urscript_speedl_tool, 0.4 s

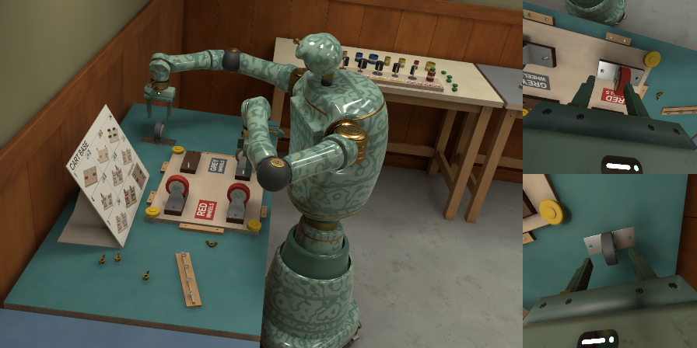R -292 960 2010, 0 100 0, -99 0 11, 65. L 65 907 1576, 0 100 2, -6 2 -100, 52. Base. Camera 1073, 6 50 86, 99 -12 0

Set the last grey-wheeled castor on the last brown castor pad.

speedl(in_tool([0.000, -0.001, 0.000, 0.00, 0.00, 0.00]), a=5) # right
rq_move(104) # right
speedl(in_tool([0.026, 0.265, 0.005, -0.02, -0.01, 0.00]), a=5) # left
rq_move(135) # left
set_base([0.000, 0.000, 0.000])
